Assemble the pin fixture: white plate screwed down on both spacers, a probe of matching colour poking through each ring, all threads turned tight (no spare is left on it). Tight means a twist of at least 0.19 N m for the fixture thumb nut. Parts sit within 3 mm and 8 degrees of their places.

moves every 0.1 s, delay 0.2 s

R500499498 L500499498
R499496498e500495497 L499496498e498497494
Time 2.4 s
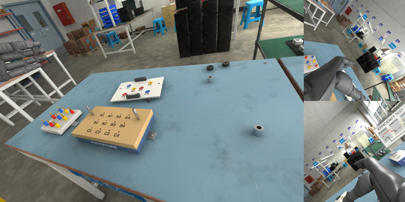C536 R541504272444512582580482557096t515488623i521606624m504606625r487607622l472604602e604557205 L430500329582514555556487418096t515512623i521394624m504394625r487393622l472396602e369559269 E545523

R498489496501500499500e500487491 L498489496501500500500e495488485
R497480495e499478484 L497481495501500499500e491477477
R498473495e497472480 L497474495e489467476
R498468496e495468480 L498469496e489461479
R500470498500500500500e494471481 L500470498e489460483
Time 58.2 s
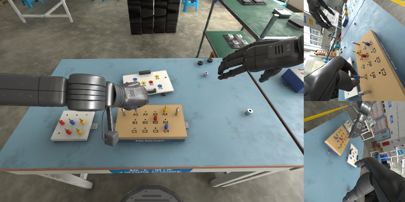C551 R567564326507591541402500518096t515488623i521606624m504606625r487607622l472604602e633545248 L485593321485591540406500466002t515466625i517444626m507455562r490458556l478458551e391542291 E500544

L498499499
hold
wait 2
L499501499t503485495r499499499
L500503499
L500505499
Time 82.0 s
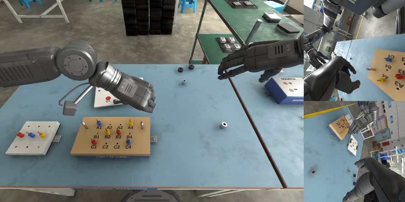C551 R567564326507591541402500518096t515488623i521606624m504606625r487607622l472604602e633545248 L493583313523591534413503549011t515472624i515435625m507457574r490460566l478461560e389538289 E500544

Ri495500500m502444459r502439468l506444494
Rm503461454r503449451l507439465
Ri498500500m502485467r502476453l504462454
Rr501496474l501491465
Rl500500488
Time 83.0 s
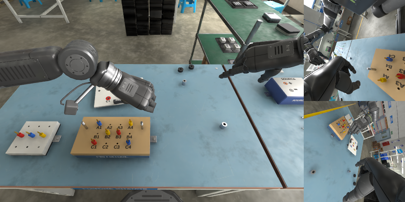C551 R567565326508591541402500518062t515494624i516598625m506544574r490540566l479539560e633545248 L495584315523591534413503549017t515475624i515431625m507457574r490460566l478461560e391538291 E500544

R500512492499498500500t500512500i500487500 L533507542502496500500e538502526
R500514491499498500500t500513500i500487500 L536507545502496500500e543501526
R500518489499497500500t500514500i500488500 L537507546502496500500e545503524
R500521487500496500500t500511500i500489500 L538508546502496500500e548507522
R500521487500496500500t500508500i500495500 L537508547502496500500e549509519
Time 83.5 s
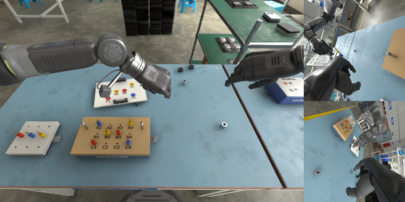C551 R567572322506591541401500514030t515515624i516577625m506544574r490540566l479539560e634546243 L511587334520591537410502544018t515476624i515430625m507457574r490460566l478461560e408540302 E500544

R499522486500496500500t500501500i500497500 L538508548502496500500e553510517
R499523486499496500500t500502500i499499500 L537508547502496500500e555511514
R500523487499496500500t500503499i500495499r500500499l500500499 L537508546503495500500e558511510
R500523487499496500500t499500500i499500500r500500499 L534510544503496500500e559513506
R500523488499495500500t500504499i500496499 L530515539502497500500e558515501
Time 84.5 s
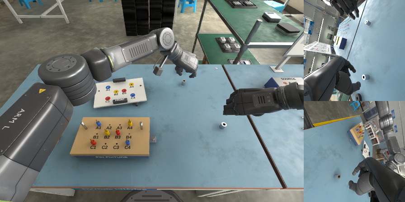C551 R567595311501592539400500502017t515524624i515569625m506543574r490540566l478539559e635547232 L539600369516590541407500536018t515476624i515430625m507457574r490460566l478461560e452551309 E500544

R500514496
R500510498
R499507499
R499503499
hold
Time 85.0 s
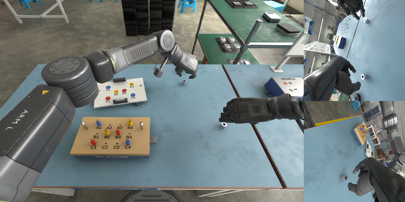C551 R567601310501592539400500502018t515524624i515570625m506544574r490540566l478539560e635547231 L539601369516589542407500536018t515476624i515430625m507457574r490460566l478461560e452551309 E500544

R499499499
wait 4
R499498498
R498498497
hold
hold
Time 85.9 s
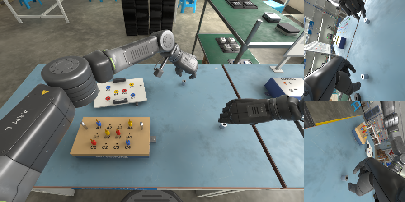C551 R567601310501592539400500502018t515524624i515570625m506544574r490540566l478539560e635547231 L539600369516589542407500536018t515476624i515430625m507457574r490460566l478461560e452551309 E500544

R499498499
hold
R499499499 L499499499
R499504500 L499504499
R499511501 L499511500
R499516502 L499516500
R499517501 L499517500
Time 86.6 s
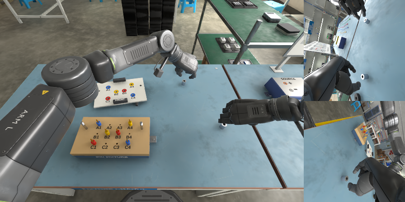C551 R567602310501592539400500502018t515524624i515570625m506544574r490540566l478539560e635548232 L539602369516589542407500536018t515476624i515430625m507457574r490460566l478461560e453553309 E500544

R500515500 L499515499
R499513499 L499513498
R499508499 L499507499
hold
hold
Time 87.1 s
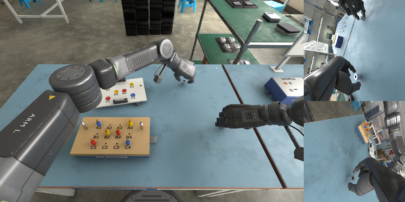C551 R567610310501592539400500502018t515524624i515570625m506544574r490540566l478539560e635549233 L539610369516590542407500536018t515476624i515430625m507457574r490460566l478461560e454557308 E500544

hold
Rt500505500i500497500 Lt500495500i500505500
Rt500506500
Ri500497500 Lt500495500i500505500
Rt500505500i500497500 Lt500496500i500506500
Rt500504500i500497500 Lt500496500i500505500
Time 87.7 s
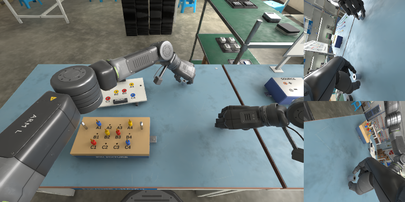C551 R567610310501592539400500502011t515529624i515567625m506543574r490540566l478539560e635549233 L539610369516589542407500536011t515471624i515435626m507457574r490460566l478461560e454557308 E500544

Rt500504500i500497500 Lt500496500i500506500
Rt500504500i500497500 Lt500496500i501506500
Rt500504500i500496500 Lt501498499i501504499m500500499r500500499l501500499
Rt499500500i499500500 Lm500500498r500499498l501499498
Rt500502499i500499499m500500499r500500499l501500499 Li500502498m500500497
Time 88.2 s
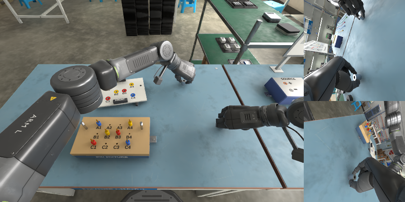C551 R567610310501592539400500502006t515533625i515564625m506543574r490540566l478539560e635549233 L539610369516589542407500536006t515469625i516440626m507457574r490460566l479461560e454557308 E500544

R499496499m500500498r500500498l501500498 L499496498r500499498
R497488500t501504499i501497500m500500497 L498488497
R492478501i500497500r500500498l500501498 L493479494
R482469502500499500500m500500498 L483473487e470481504
R471465504500497500500 L473472479e455477503
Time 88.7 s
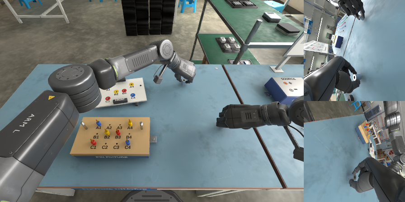C551 R566607311501592539400500502005t515534624i516564626m506544572r490540564l479539558e635549233 L538606369516589542407500536007t515470624i516439625m507456571r490459563l479460558e451555308 E500544

R461464506500495500500 L464474471
R455465507500494500500 L459476467
R452465508500494500500e487502549 L457478465
R451466508500494500500e483498552 L457478464
R451466508500494500500 L456479464
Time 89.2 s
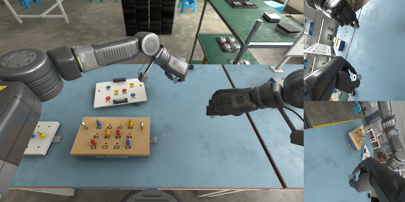C551 R547589314498592539400500494005t515534624i515564625m506544571r490540563l479540557e632551250 L520594354516589542406500535007t515470624i516439625m507457571r490459563l479460558e426545308 E500544

R452469507500494500500 L456479464e450483480
R454475507501494500500 L456479465e453483477
R461485505501495500500 L457479464
R474499503 L457479464
R487508501 L457480465
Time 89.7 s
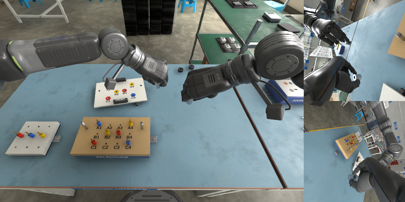C551 R526578318494592539401500484005t515534624i515564625m506544571r490540563l479540557e621548273 L499584338516589542407500535007t516470624i516439625m507457571r490459563l479460558e402537298 E500544

L457479465
L458482466t499498500i500502500m500500499r500500499l500500499e462495464
L460488468
L467497474
L480506484
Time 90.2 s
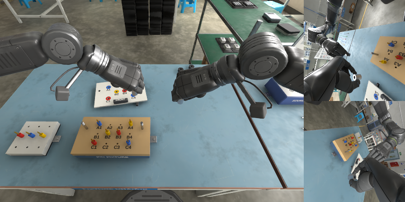C551 R524580319494592539401500484005t515534624i515564625m506544571r490540563l479540557e619549276 L479576322516589542406500535007t515470624i515439625m507456571r490459563l479460557e382535282 E500544

L491511492
hold
hold
L500499499
hold
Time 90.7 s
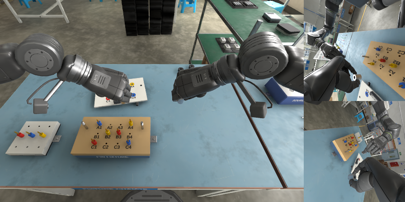C551 R524580319494592539401500484005t515534624i515564625m506544571r490540563l479540557e619549276 L476580319516589542407500536007t515470624i515439626m507456571r490459563l479460557e377537276 E500544

R500499499
hold
hold
R501500499 L501499500t500497499
Rt499502499i500496499
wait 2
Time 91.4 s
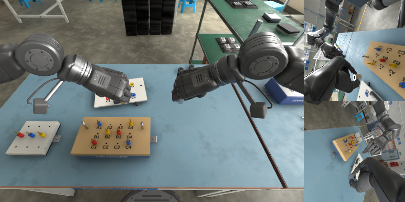C551 R524580319494592539401500484005t515534624i515564625m506544571r490540563l479540557e620549276 L476580319516589542407500536007t515469624i515439626m507456571r490459563l479460557e378537277 E500544

B499502500
B495511500
B488525500
Rt501503500i500498500 B481539500
B477548500
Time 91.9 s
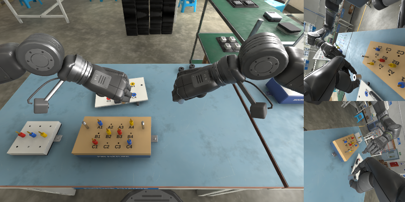C551 R523580318493592539401499484005t514533624i515563625m506544571r490540563l479540557e619549276 L475580319515590542407499536007t515469624i515439626m507456571r490459563l479460557e377537276 E500544

B476552500
B477550499
B480541499
B486530499
B493515500
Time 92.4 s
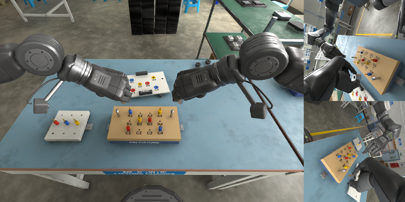C551 R525580319494592539401501484005t515534625i515564626m506544571r490540563l479540557e623549277 L476580320516589542407500536007t515469624i515439626m507456571r490459563l479460557e381537278 E500544

R504500501
hold
hold
hold
hold
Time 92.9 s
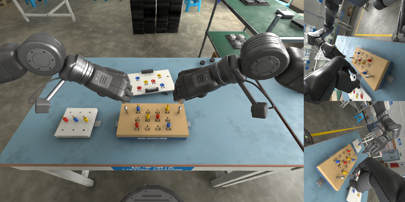C551 R524580319494592539401500484005t515534625i515564626m506544571r490540563l479540557e619549275 L476580319516590542407500536007t515469624i515439626m507456571r490459563l479460557e377537277 E500544

R498498498500500500500
hold
hold
hold
hold
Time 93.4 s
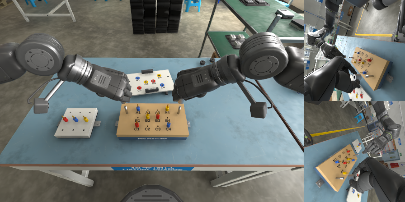C551 R524580319494592539401500484005t515534625i515564626m506544571r490540563l479540557e620549276 L476580319516589542407500536007t515469624i515439626m507456571r490459563l479460557e377537277 E500544

R500505499 L500505499
R500510499 L500510499
R500514499 L500514499
R500512499 L500512499
R500507498 L500507499
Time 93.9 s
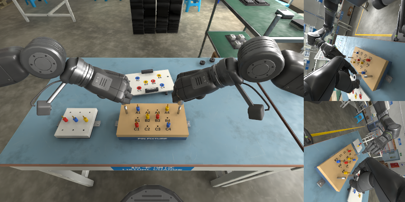C551 R524583319494592539401500484005t515534625i515564626m506544571r490540563l479540557e620551275 L476583319516589542407500536007t515469624i515439626m507456571r490459563l479460557e378539277 E500544

L500502499t501497500
hold
hold
hold
R501501501t502505499i501495499 L501501500t501496499i501504499
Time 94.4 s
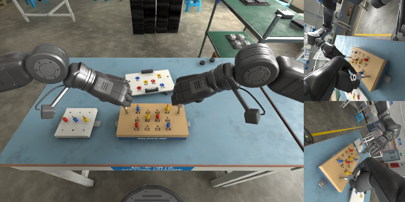C551 R524585319494592539401500484005t515534625i515564626m506544571r490540563l479540557e620552275 L476585319516589542407500536007t515469625i515439626m507456571r490459563l479460557e377540277 E500544

R502504502t501508498i501492498m500500498r500501498l500500498 L501504500t501493498i501508498m500500498r500500498l500500498
R502507501t501508498m500500497r500500497 L501507499t501492498m500500497r500500497
R501507500t501509497i501491497m500500497r500500497l500501498 L500507499t500492498i501509498m500500497l500499498
Rm500500497r500500497l501501498 Lm500500497r500500497l501499498
R500501499m500500497l501501498 L500501499m500500497l501499498
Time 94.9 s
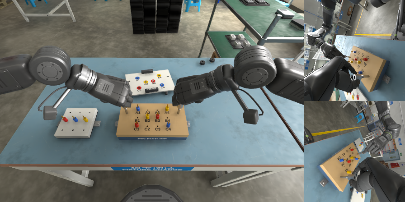C551 R525588319494592539401500484004t515534625i515563625m507544568r490540561l478540555e620553274 L476588320516589542407500536006t516468624i515440626m507456568r490459560l478460555e378541277 E500544

Rt501509498m500500497r500501498l500501498 Lm500500497r500499498l500499498
hold
hold
R500506499t501512496i502489497m500501499r499501498l500500499 L500507499t501489496i502511496m500499499r499499499l500500499
R500514499t501513496 L500514499t501488496r499499498
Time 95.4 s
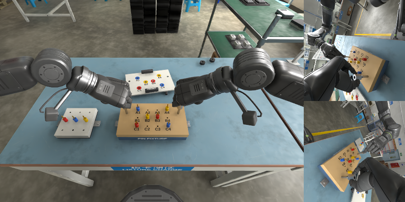C551 R525588319494592539401500484004t515534625i515563625m507544564r490541558l478542552e620553274 L476588320516589542407500536006t515469624i515440626m507456564r490458558l478458552e378541277 E500544

R500520499m500501499l500500499 L500520499m500499499
R500519499r500501499 L500519499r500499499
R500516499 L500516499e502504502
R500512499 L500512499
R500507499
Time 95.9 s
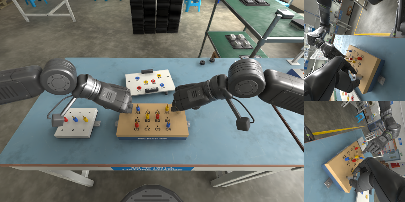C551 R525596319494592539401500484004t515535625i516563625m507545563r490543556l478542551e620557274 L476596319516590542407500536006t516468624i516440626m507455563r490457556l478459551e378544278 E500544

L500502499
hold
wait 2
Rt501506498i501494498 Lt500494499i501506499
R500500500t500501500i500500501 L500499500t500500501i500501500
Rt500499500i500501500 Lt500501500i500499500
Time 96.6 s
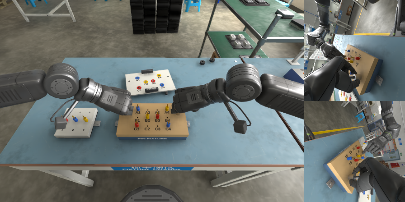C551 R525598319493592539401500484005t515534625i516563625m507545563r490543556l478542551e620557273 L476598320516589542407500536006t515469624i516440626m507455563r490457556l478459551e378544278 E500544

R500498500t500499500i500502500 L500497500t500501499i500498499
R500492499t500498500i500502499 L500489500t500502499i500498499
R500483499t500497500i500503500 L500479500t500503500i499497500
R500474500t500489500i500508500m500499504r500500503l501498502 L502469506t500508500i499491500m500502503r500502503l500501502
R500468503t500485500i499513500m500498507r500499504l500499503e498484505 L504466514t500513500i499486500m500501503r500503504l501503503
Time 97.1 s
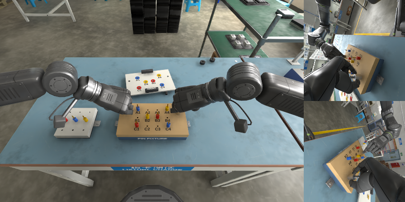C551 R525594319494592539401500484010t515531625i516567625m507545563r490543556l478542551e620556273 L476593320516589542407500536011t515472624i515436625m507455563r490457556l478459551e378543277 E500544

R500468508499500500500t500482500i499516500m500498507r500497505l501498506 L509474530497495500500t500517500i500483500m499501508r500502506l501502505
R500471515498500500500t501482500i500517500m500500506r500498505 L512489544494489500500t500518500i500482500r500500504e524489526
R498478523496500499500t500484500i500514500m500501504r500500504l500500503 L515501554493485501500t500515500i500485500m500500506r500500503l501500503
R495485530495500499500i500507500r500501503l500500502 L516506559493485501500t500509500m500500503r500500502l500500502
R489496535494500499500m500500502r500500502l500500502 L517507560494486501500m500500502r500500502l500500502
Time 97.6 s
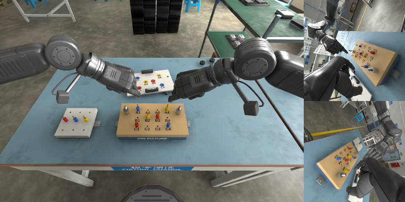C551 R525583325494593537401500484044t515507625i515589626m507543572r490540563l478539557e618551278 L480586336511592538403501525044t515494624i515413625m506457572r490459563l479461557e386538287 E500544

R482505537494500499500r500500502 L516508560494486500500t500501500r500500502l500500502e541503531
R472512537493500498500 L516508561494486500500m500500501r500500502e546502530
R465517536493500498500r500500501 L516508561494486501500
R461520533494500499500 L515508557494485501500
R462524530496500499500 L514509553494484501500
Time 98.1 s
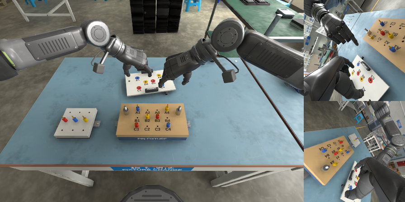C551 R513586344496597524401500484050t514502625i515591626m507543574r490541566l478539559e602552292 L489590367501596527400501500050t515498624i515409625m506457574r490460566l479461559e407540301 E500544

R467525524498500500500 L512512547495487501500
R472525518499500500500e468509514 L511515540497492500500
R482523511 L507518526
R491518505 L504519514
R497510501 L501512505
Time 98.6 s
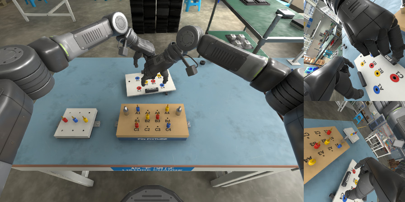C551 R500598353497598520401500484050t514502625i515591626m507543574r490541566l478539559e584556301 L494597385497598519401500484050t515498624i515409625m506457574r490460566l479461559e432546308 E500544

L500505500
hold
hold
hold
hold
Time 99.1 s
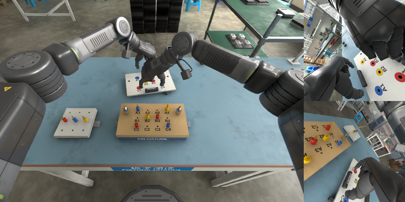C551 R500600354496598521401500484050t514502625i515591626m507543574r490541566l478539559e584557301 L494600386497598520401500484050t515498624i515409625m506457574r490460566l479461559e434548308 E500544

R500503499 L500504499
R500508498 L499508499
R500511498 L499511498
R500510499 L499510498500499500500e503503501
R500508499 L500509498
R500507499 L500507499
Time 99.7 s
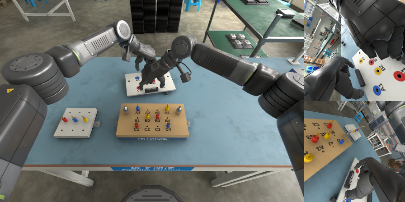C551 R500604354497598521401500484050t514502625i515591626m507543574r490541566l478539559e584559301 L494604386497598520401500484050t515498624i515409625m506457574r490460566l479461559e434550308 E500544

R500505498 L500505499
hold
hold
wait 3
L499498498
L499498497
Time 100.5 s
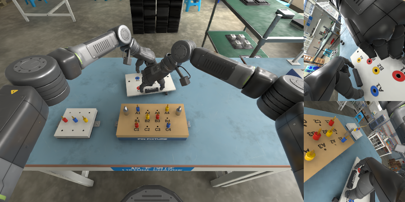C551 R500606354496598521401500484050t514502625i515591626m507543574r490541566l478539559e584561301 L494606387497598520401500484050t515498624i515409625m506457574r490460566l479461559e434551309 E500544

hold
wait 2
Ri500498500 Lt500496500i500503500
Rt500503500i500496500 Lt500494500i500505500
Ri500496500 Lt500494500
Ri500496500 Lt500495500i500505500
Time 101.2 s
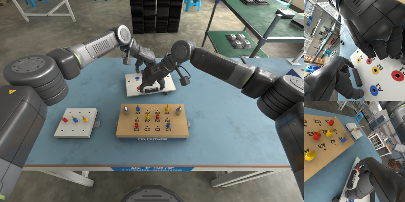C551 R500606354497598521401500484050t514502625i515590626m507543574r490541566l478539559e584561301 L494606386497598520401500484047t515496624i515411625m506457574r490460566l479461559e434551308 E500544

Rt500502500i500496500 Lt500495500i500505500
Rt500502500i500496500 Lt500495500i500505500
Rt500502500i500496500 Lt500496500i501500500
Rt500502500i500496500 Lt500497500i500504500
Rt500502500i500495500 Lt501491500i501511500m500500497r500500498l500499498
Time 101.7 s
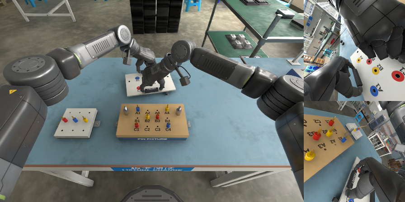C551 R500606354496598521401500484042t515506625i515583626m507543574r490541566l478539559e584561301 L494606386497598520401500484038t515489624i515416625m506457574r490460566l479461559e434551308 E500544

Rt500502500i500501500 Lt501485498i501518498r500500497l501500497
R500498499t500502500 Lt501483498i502518498m500500497l501499497
Rt501500500i500497500 Lt501482498i502519498m500500497r500500497l501499498
Rt501507500i501489499m500500498r500500498l501500499 Lm500500497r500500497l501499498
Rt501514499i502482498m500500497r500500497l501500497 Lm500500497l500500498
